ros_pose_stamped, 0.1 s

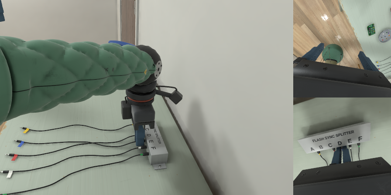R 645 -762 824, 0 0 -100, -71 -71 0, 6. L 687 -84 1035, 0 0 -100, 0 -100 0, 110. Camera 228 -1039 1242, 73 46 -50, 55 -84 4
right_pose: {position: {x: 0.6450, y: -0.7620, z: 0.8236}, orientation: {x: 0.924, y: -0.382, z: -0.002, w: 0.002}}
right_gripper: {position: 0.0064}
left_pose: {position: {x: 0.6871, y: -0.0842, z: 1.0345}, orientation: {x: -1.000, y: 0.000, z: 0.001, w: 0.001}}
left_gripper: {position: 0.1100}

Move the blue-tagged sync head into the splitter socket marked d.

right_pose: {position: {x: 0.6452, y: -0.7621, z: 0.8230}, orientation: {x: 0.924, y: -0.382, z: 0.000, w: -0.003}}
right_gripper: {position: 0.0165}
